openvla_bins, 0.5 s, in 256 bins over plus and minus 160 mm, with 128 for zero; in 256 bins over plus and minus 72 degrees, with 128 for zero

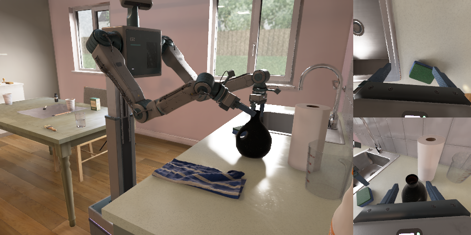R 286 -27 938, 86 48 15, 2 27 -96, 72. L 420 -5 1238, -1 96 26, -63 20 -75, 110. Camera 409, 1 -97 -26

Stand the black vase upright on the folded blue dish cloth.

145 139 131 128 128 128 139 128 128 128 128 128 128 255
